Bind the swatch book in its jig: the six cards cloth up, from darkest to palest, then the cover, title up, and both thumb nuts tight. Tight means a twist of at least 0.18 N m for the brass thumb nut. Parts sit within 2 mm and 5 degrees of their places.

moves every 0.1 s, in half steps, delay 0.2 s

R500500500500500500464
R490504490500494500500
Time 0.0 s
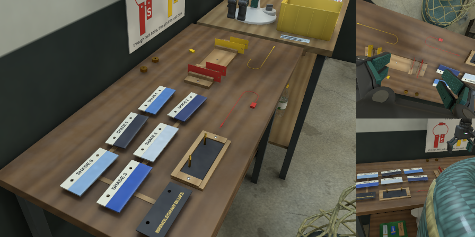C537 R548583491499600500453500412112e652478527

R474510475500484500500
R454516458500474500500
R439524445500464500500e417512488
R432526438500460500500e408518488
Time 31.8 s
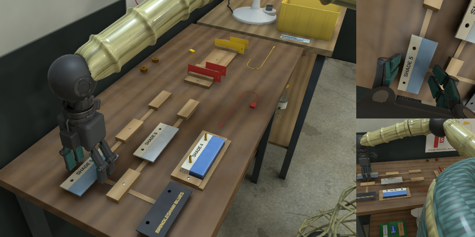C537 R450634382500600500588500453072e542539449

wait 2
R501494501
R501476501
R508456503e508472511
R534446506e516454531
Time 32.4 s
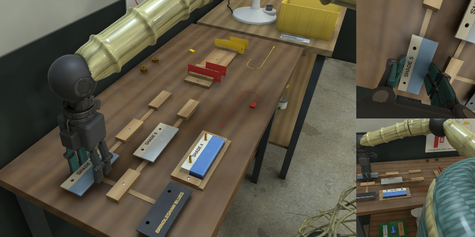C537 R450633382500600500588500453055e543537449

R562450513e525440549
R582468519e531438559
R594490520e533444560
R600500520e533450557
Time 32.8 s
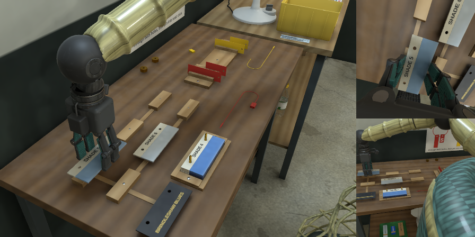C537 R460623384498600500588501453055e548525459

R600500520e534452553
R600498520e534456550
R600498520e534460545
R601500519e535460542
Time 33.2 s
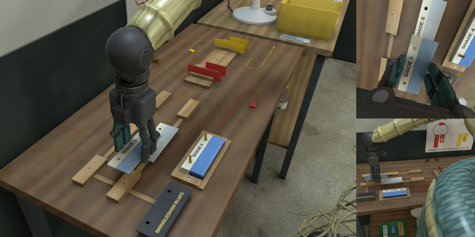C537 R481622388498600500588502453055e556513471

R599500519e535462536
R594502520e535464533
R590506519e531472529
R566510514e518482519
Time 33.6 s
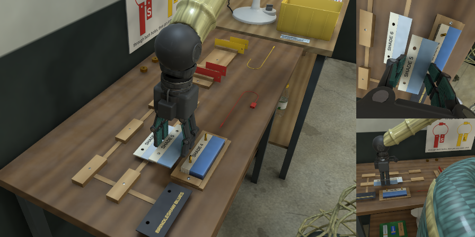C537 R503622392499600500589501454055e564504479

R542516509e507494510
R520510503e501500504
hold
hold
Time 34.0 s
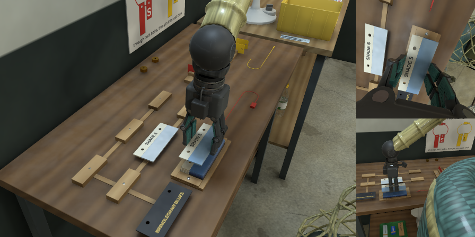C537 R515625395499600500589501453055e567502482

R500500500
hold
R501504499503500503500
R501506499504500504500
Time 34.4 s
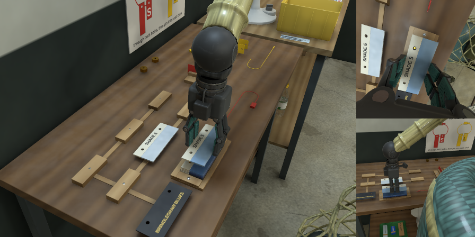C537 R516625395499600500589500453055e567502482

R500510497
R500516500
R500526503
R500530500
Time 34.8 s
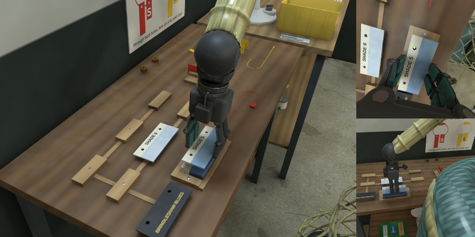C537 R516627395498600502588503453055e566501479

R500518497
hold
hold
R500500500500500500521
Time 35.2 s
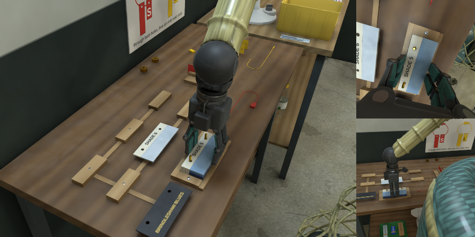C537 R516631395498600502588503454055e564503478

R500500500
hold
hold
R499496501
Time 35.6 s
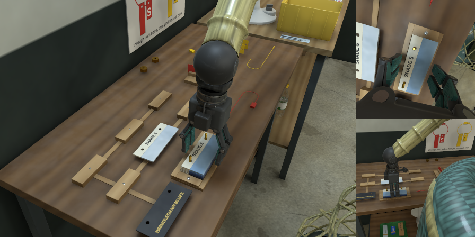C537 R516631395498600502589503454076e564503478

R494482503e507498510
R486466505e510496516
R463464516e507502519
R437474527499498499500e501514521
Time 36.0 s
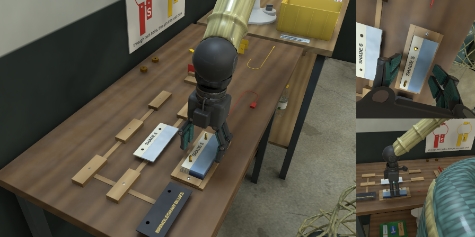C537 R514628396498600502589503454077e566502480

R424488534e493530518
R420498535499500499500e487536515
R423504535499500499500e484536510
R432508530e484532504
